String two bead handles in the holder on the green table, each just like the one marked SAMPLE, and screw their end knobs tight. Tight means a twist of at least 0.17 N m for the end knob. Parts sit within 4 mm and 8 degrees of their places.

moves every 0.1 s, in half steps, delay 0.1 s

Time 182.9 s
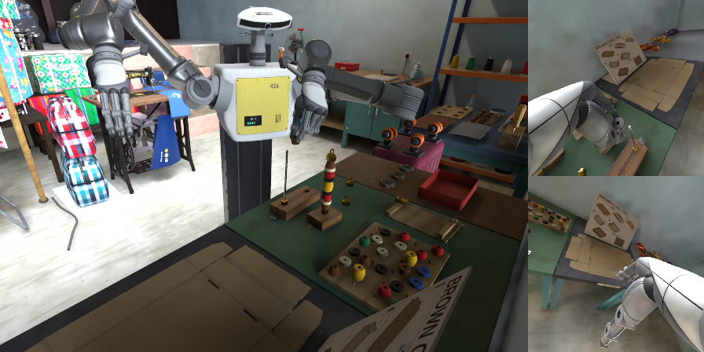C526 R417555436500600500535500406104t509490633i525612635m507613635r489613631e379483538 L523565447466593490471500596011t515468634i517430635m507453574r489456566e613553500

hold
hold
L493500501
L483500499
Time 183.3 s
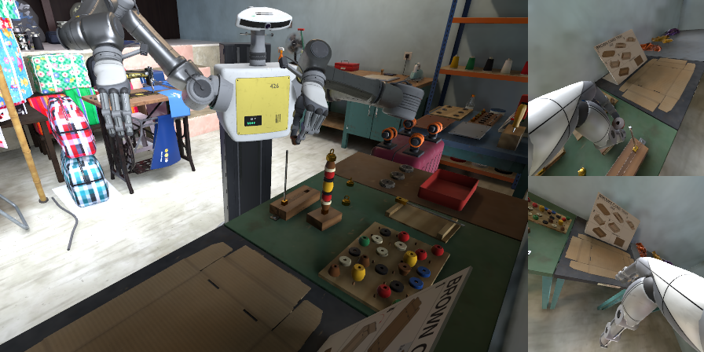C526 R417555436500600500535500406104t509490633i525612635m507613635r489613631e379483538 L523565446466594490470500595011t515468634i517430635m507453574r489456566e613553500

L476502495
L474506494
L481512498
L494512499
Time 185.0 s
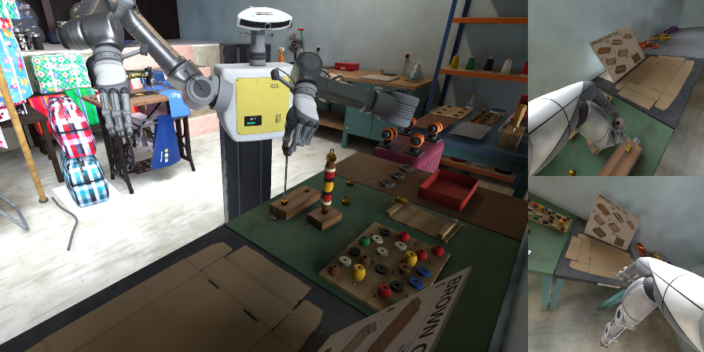C526 R417555436500600500535500406104t509490633i525612635m507613635r489613631e379483538 L518575445466594490470500595011t515468634i517430635m507453574r489456566e609559497

L501594503
L501594503e507564519
L501584503e507554519
L501568503
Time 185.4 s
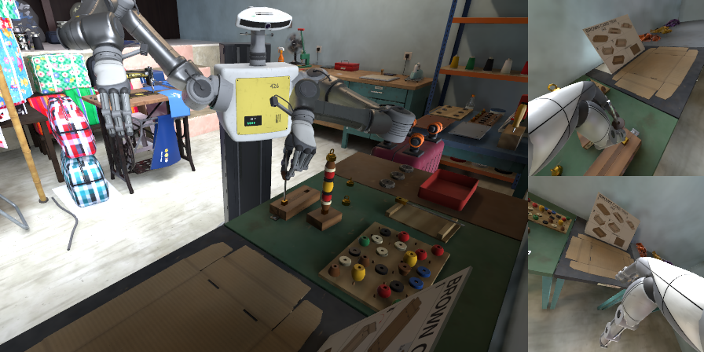C526 R417555435500600500535500406104t509490633i525612635m507613635r489613631e379483538 L518593445466594490470500596011t515468634i517430635m507453574r489456566e609572500

L501550503
L501534503
L501524503
L501514503
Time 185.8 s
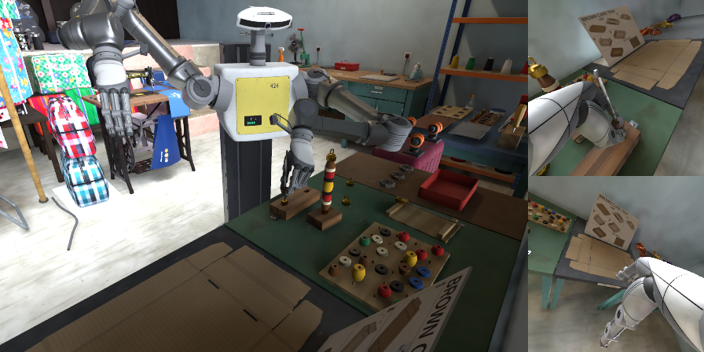C526 R417555436500600500535500406104t509490633i525612635m507613635r489613631e379483538 L518605445466594490470500595010t516468634i517431635m507453574r489456566e610580503

hold
hold
hold
Lt500498500i500502500
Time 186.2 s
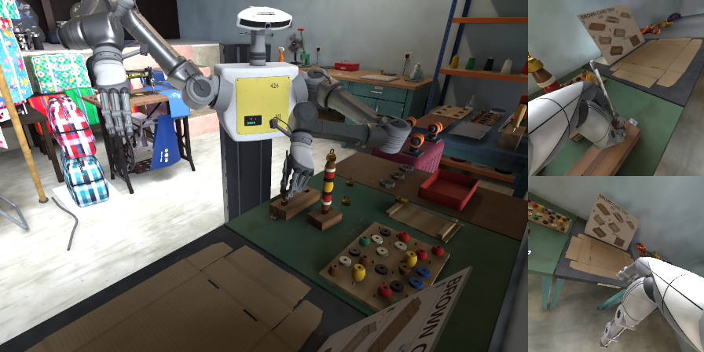C526 R417555436500600500535500406104t509490633i525612635m507613635r489613631e379483538 L518607445466594490470500595010t516468634i517431635m507453574r489456566e610581503

Lt500501500i500501500
Li500499500
hold
Lt500501500i500498500
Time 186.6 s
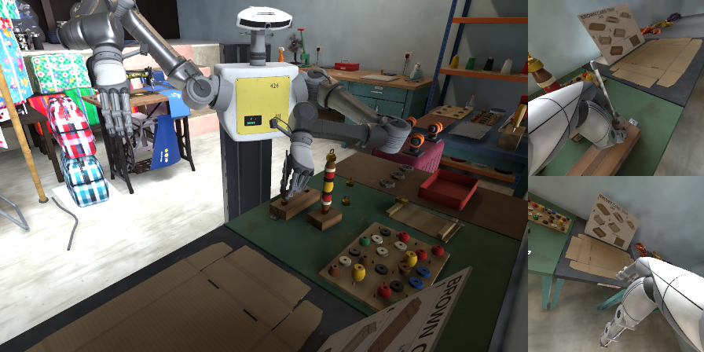C526 R417555436500600500535500406104t509490633i525612635m507613635r489613631e379483538 L518607445466594490470500595012t515469634i517430635m507453574r489456566e610581503

Li500498500
Lt499505500i500495500
Lt499506500i500495500m500500502r500501503
Lr500501504
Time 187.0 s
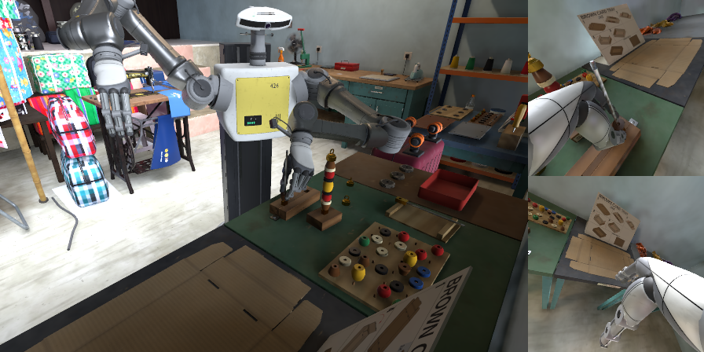C526 R417555436500600500535500406104t509490633i525612635m507613635r489613631e379483538 L518607445466594490470500595016t515472634i517426635m507453574r489456566e610581503

Li499498500m499500505
L509498504r500500503
L521498508t500501500
L532496513500502500500m500500502
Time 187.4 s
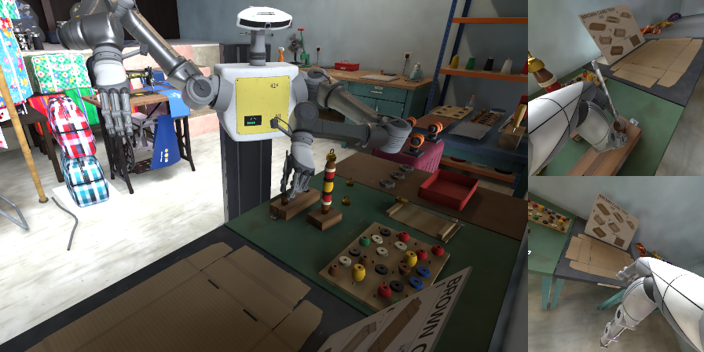C526 R416555435500600500535500406104t509490633i525612635m507613635r489613631e379483538 L519607445466594490470500595021t514475634i516423635m506453579r489457571e610581503

L537490515500504500500
L536470522498508499500e539474525
L529444532499516497500e541452522
L517418539500522496500e538430514
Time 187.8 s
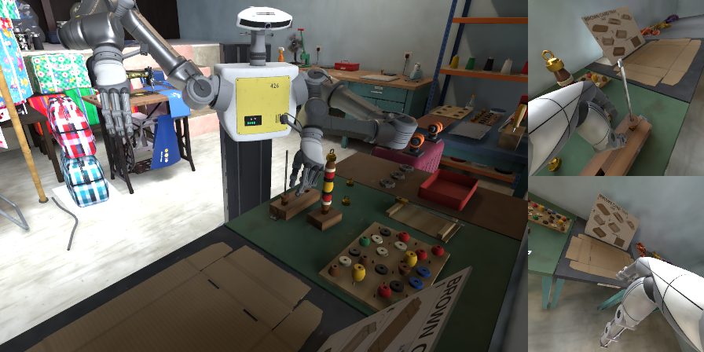C526 R417555436500600500535500406104t509490633i525612635m507613635r489613631e379483538 L525605448466594490473500596022t514476634i516423635m507453580r489457571e617579508

L505402545500526496500
L499394548500528496500
L495390548502528496500
L493386543502530496500
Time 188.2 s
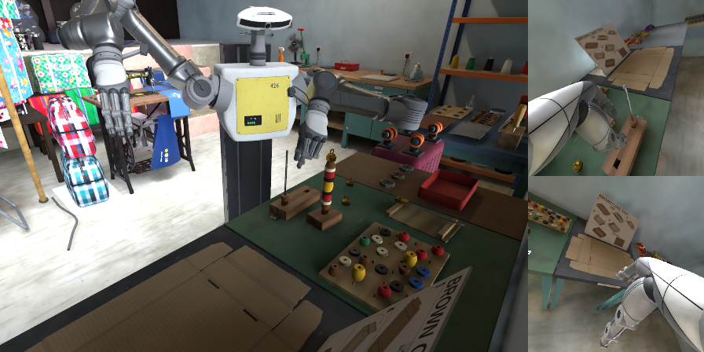C526 R417555436500600500535500406104t509490633i525612635m507613635r489613631e379483538 L527587456468595495490502599022t514476634i516423635m507453580r489457571e623564511

L494386537502530496500
L500396522500526496500
L506412505502522496500
L514442480502520496500
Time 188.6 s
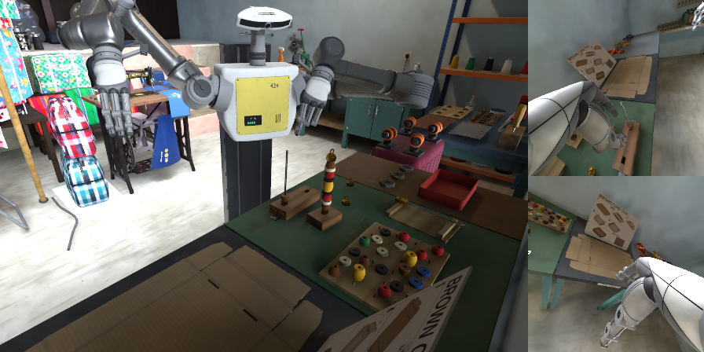C526 R417555436500600500535500406104t509490633i525612635m507613635r489613631e379483538 L526562464471596502511502599022t514476634i516423635m507453580r489457571e625547512

L522476455501518498500
L526498441501518498500
L524502441499516497500
L517492455498514499500
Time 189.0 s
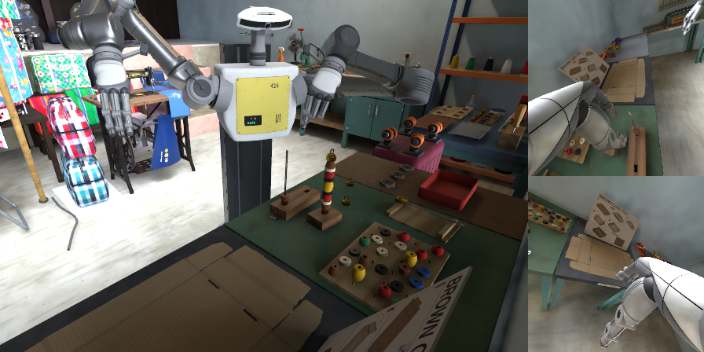C526 R417555436500600500535500406104t509490633i525612635m507613635r489613631e379483538 L530558456473596507523500597022t514476634i516423635m507453580r489457571e625544512

L509480476498510499500
L505478494498506499500
L502486501
hold
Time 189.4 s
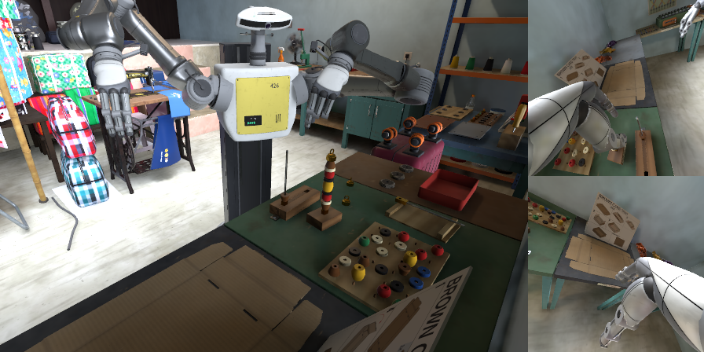C526 R416555436500600500535500406104t509490633i525612635m507613635r489613631e379483538 L532555449475596508531500595022t514476634i516423635m507453580r489457571e624543511

hold
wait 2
Li500499500
Lt499504501i500495501
Lt498514502i500484502
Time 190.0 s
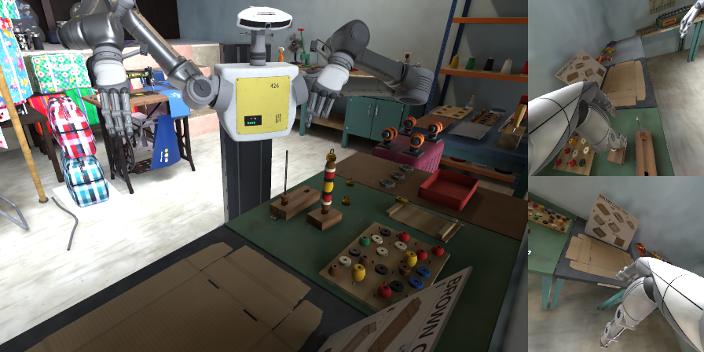C526 R417555436500600500535500406104t509490633i525612635m507613635r489613631e379483538 L532555449475596508531500595022t514476634i516422635m507453580r489457571e624543511

Lt496523502i500473501
Lt496526499i500473498
Lt497521497i501481497
Li500492498
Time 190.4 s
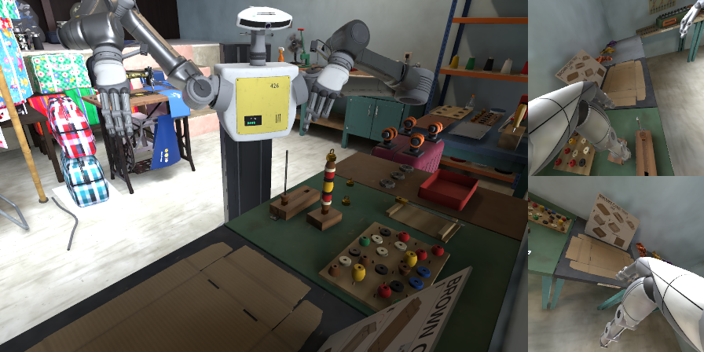C526 R417555436500600500535500406104t509490633i525612635m507613635r489613631e379483538 L532555449475596508531500595061t510501635i516394636m507453580r489457571e624543511

hold
hold
L510498494t501497500i500504501
L519500483499502497500t501493500i500508501
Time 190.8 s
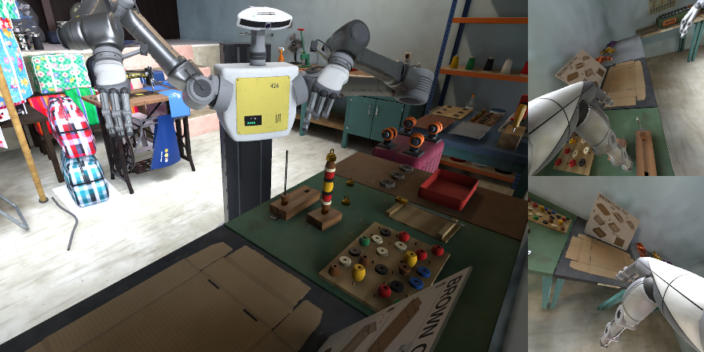C526 R417555436500600500535500406104t509490633i525612635m507613635r489613631e379483538 L532555449475596508531500595073t509509633i516388634m507453580r489457571e624543511

L535506464497502496500t502490501i500511501
L550512446496504494500t502490500i500510500
L563522433496504494500t502489500i500510499
L567532425497506492500t502489496i500510496
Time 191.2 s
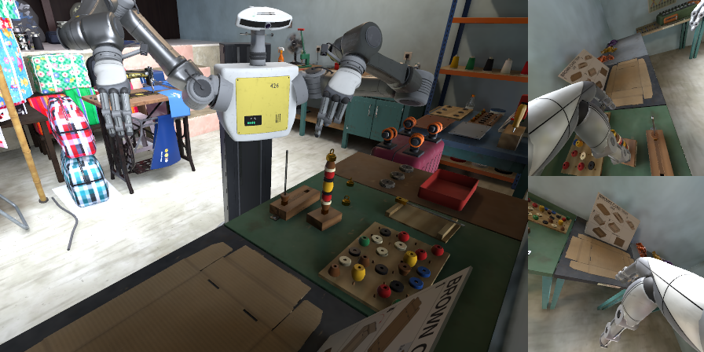C526 R417555436500600500535500406104t509490633i525612635m507613635r489613631e379483538 L540557440478597507533500594055t511498634i516401635m507453580r489457571e624544511

L566544427495506491500t502489493i500511492
L565554429494506490500t503490490i500510490
L563560433494504490500t502490492i500510492
L560564435495504491500t502490495i501509496e492524489
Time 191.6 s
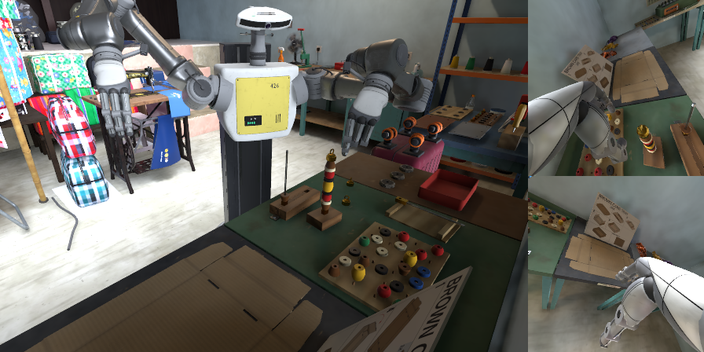C526 R417555436500600500535500406104t509490633i525612635m507613635r489613631e379483538 L554567424484599506538500593033t514484625i516416626m507453580r489457571e623549510

L556570438495506491500t499500502i500501501m500500499r500500499
L555574440494506490500t499505503i500501500m500501500r501500500
L552580443494506490500t499503499i500502499m500501500r500500501
L550584446494504490500t500498497i500501499m500500501r500500501
